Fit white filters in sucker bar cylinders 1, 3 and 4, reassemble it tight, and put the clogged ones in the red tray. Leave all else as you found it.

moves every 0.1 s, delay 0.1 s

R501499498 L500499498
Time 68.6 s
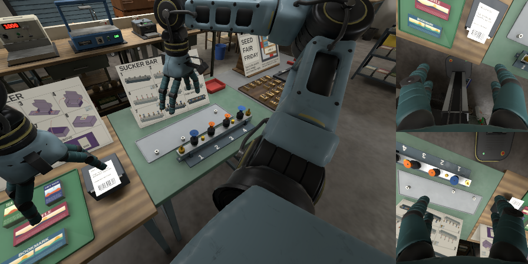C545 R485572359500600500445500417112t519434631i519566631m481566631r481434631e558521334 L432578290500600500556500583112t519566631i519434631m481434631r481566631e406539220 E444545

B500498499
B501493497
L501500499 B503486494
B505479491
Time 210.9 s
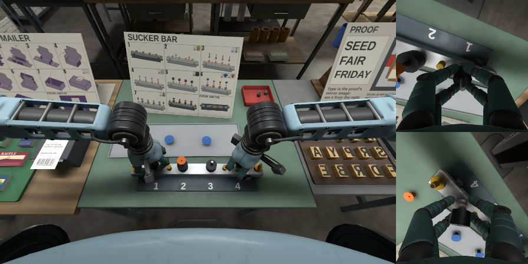C557 R532620297500600500441500419023t519480631i519519631m481519631r481481631e606552286 L465621297500600500405500468005t521508628i519488629m481493628r481512629e391551285 E500557

R500499498500423500500t500504500i500496500m500497500r500504500 Li498515493m498509495r498487494
R500500498500445500500t500504499i500495499m500495499r500505499e499494502 Li498515493m498509495r498487494
R500500498501492500500t500502500i500498500m500499500r500503500 Li498515493m498509495r498487494
R500500499501537500500t500505499i500494498m500493498r500507498 Li498515493m498509495r498487494
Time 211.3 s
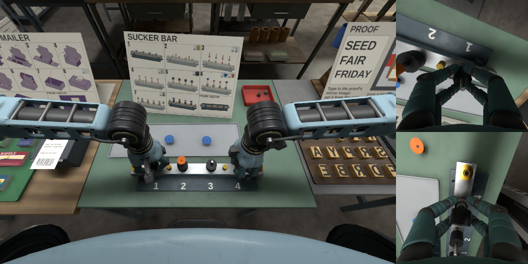C557 R532620297500600499525499403011t519487631i519513631m481513631r481486631e606550287 L465620297500600500405500468005t521508628i519488629m481493628r481512629e391551284 E500557

R500499499501565500500t500500501i500500501m500501500r500500501 Li498515493m498509495r498487494
R500499499500574500500t500499500e500504500 Li498515493m498509495r498487494
R501500498500576500500i500502501 Lt499495497i498515493m498509495r498487494
R500500498500577500500t500499500 Li498515493m498509495r498487494
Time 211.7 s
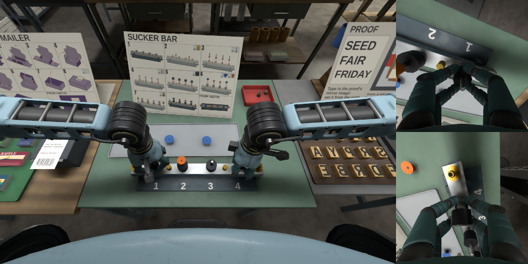C557 R532620297500600500467500406008t519488631i519512631m481511630r481488631e606551286 L465620297500600500405500468005t521508628i519488629m481493628r481512629e391551284 E500557

R500500498500577500500r500499500 Li498515493m498509495r498487494
R500500498500566500500e500503500 Li498516493m498510495r498487494
R500499498500542500500 Li498516493m498510495r498486494
R501499498500520500500 Li498516493m498510495r498486494
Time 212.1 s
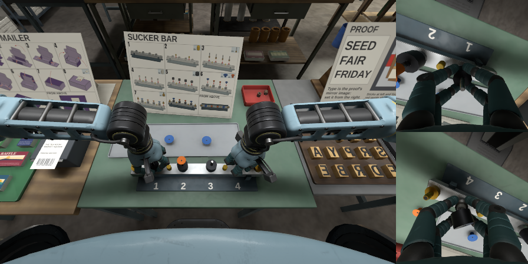C557 R532620297500600500404500471010t519487631i519513631m481513631r481487631e606553286 L465620297500600500405500468004t521508628i519488629m481493628r481512629e391551284 E500557

Li498516493m498510495r498486494
Li498516493m498510495r498487494
Li498516493m498510495r498487494
Rt500495500i500505500m500505500r500495500 Li498516493m498510495r498487494
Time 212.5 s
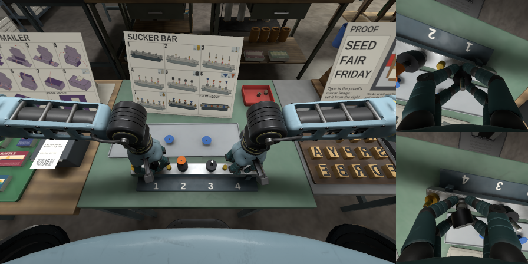C557 R532620297500600499402500481010t519487631i519513631m481513631r481487631e606553286 L465620297500600500405500468004t521508628i519488629m481493628r481511629e391551284 E500557

Rt500491500i500510500m500510500r500491500 Li498516493m498510495r498486494
R500498498m500509500 Li498516493m498510495r498486494
Li498516493m498510495r498487494
Li498516493m498510495r498487494
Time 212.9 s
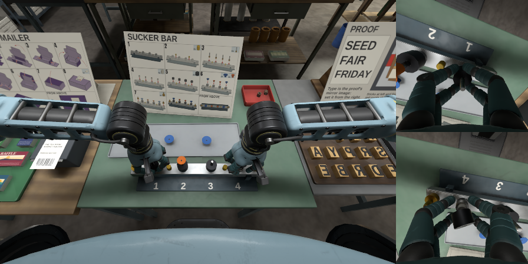C557 R532620297500600499402500481026t519479631i519521631m481521631r481479631e606552286 L465620297500600500405500468005t521508628i519488629m481493628r481511629e391551284 E500557

Li498516493m498510495r498487494
R500499499501497500500i500499500m500499500 Li498516493m498510495r498486494
R500500499501478500500t500501500 Li498516493m498510495r498486494
R500500498500454500500 Li498516493m498510495r498487494
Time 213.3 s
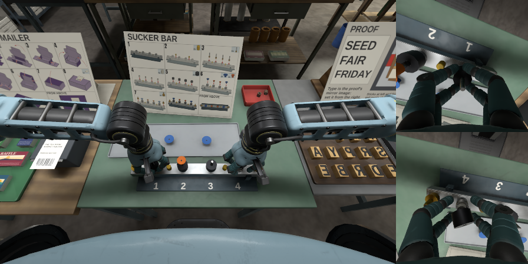C557 R532620297500600500402500479028t519478631i519522631m481522631r481478631e606552286 L465620297500600500405500468005t521508628i519488629m481493628r481511629e391551284 E500557

R500500498500435500500r500501500 Li498516493m498510495r498487494
R500500498500426500500t500505500i500495500m500496500r500506500 Li498516493m498510495r498487494
R500500498500423500500t500505500e498494502 Li498516493m498510495r498486494
R500500498500423500500t500505500i500495500m500496500r500506500 Li498516492m498510494r498486494
